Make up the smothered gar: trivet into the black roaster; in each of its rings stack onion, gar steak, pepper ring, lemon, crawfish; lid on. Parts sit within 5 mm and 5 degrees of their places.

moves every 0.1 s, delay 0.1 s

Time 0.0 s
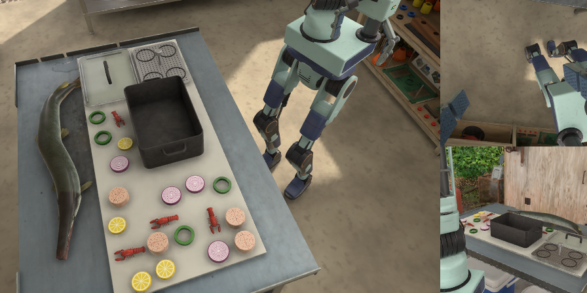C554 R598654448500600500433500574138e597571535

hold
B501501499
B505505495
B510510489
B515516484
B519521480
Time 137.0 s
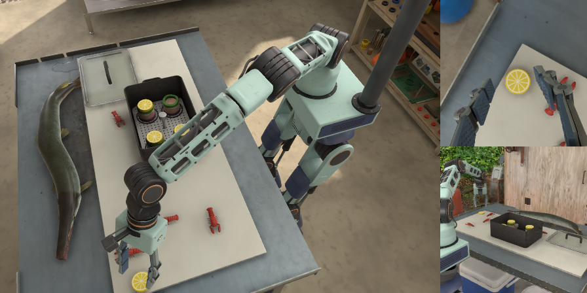C554 R455715314483593466410500544066e531628393

R499517501500499500500
R499524500
R500525500e499512495
R500519500
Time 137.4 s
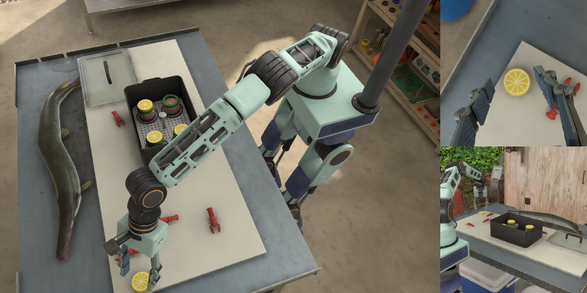C554 R454723314484593466410500544066e530632392

R500513500500500500480
R499507500
hold
hold
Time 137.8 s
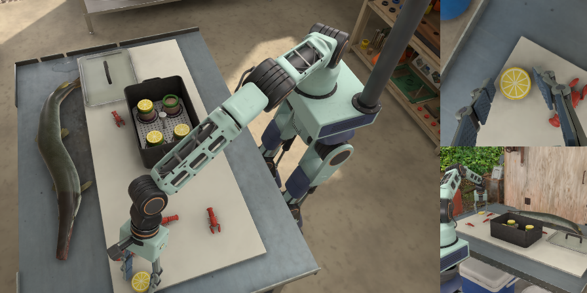C554 R454728314484593466410500544052e530634391

R501500500
R501500500500500500497
R500500500
hold
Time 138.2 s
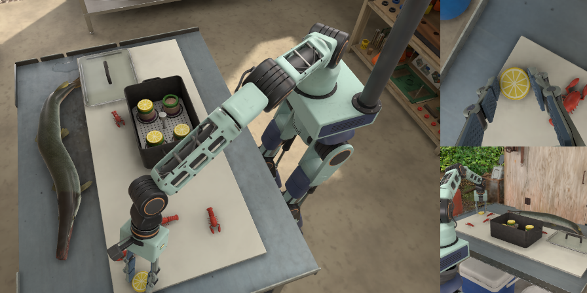C554 R454728314484593466410500544047e530634391

hold
hold
R500490503
R501479507
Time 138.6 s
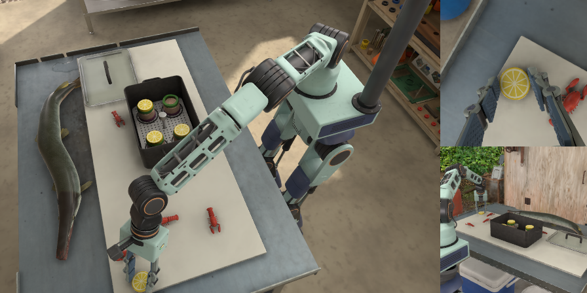C554 R454728314484593466410500544047e530633392

R502471521500501500500
R503471536500502500500
R503475548500503500500
R503482552500504500500
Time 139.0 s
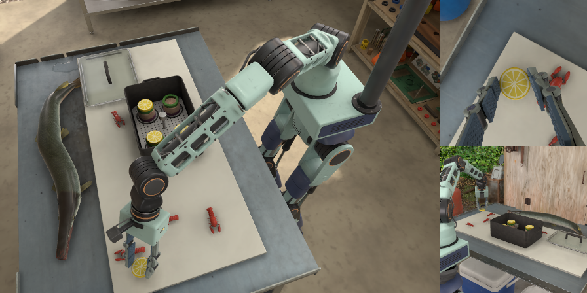C554 R455716325482592466411500545047e534615399

R502485553500506499500e512463523
R502485554501507499500
R503484553501508500500
R503484554501509500500
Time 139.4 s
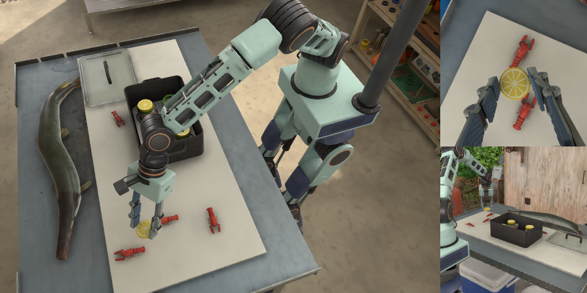C554 R456709348479592467415500553047e539600410

R503485554501509499500
R502485554501509499500
R502485553501508499500
R502484553501508499500
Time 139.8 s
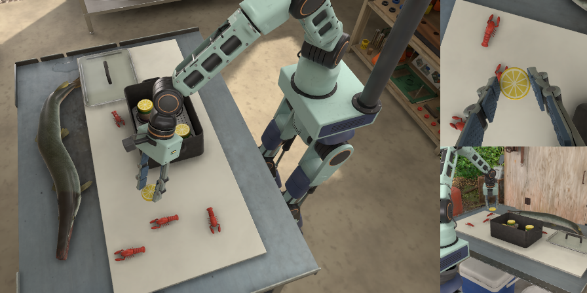C554 R458702371475592470423500564047e544588422

R502485553500509500500
R502486553500509500500e514485522
R502491555501509499500
R503497554501509499500
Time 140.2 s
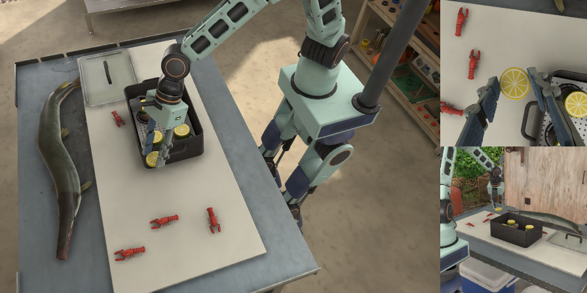C554 R459696395471592473432500573047e550581432

R502500555501509500500
R503501555501509500500
R502502555500509499500
R503504555500509499500
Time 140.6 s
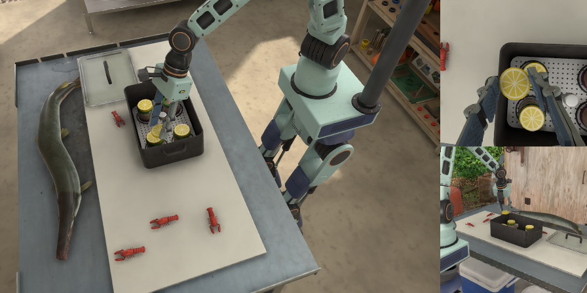C554 R460696419468592478443500582047e552578442

R503504554501508500500
R503503554501507500500
R502502555500506500500
R502503553500504500500e495500510
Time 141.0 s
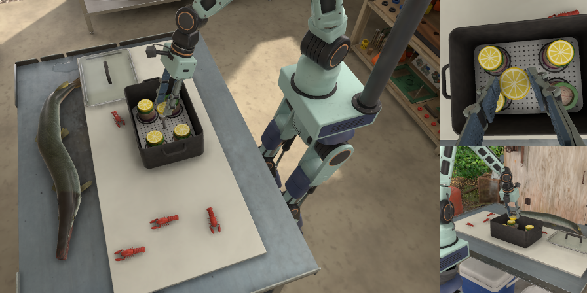C554 R461697442466592481452500588047e552576449

R502503544501503500500e494501507
R502503531
R501501517
R500500505
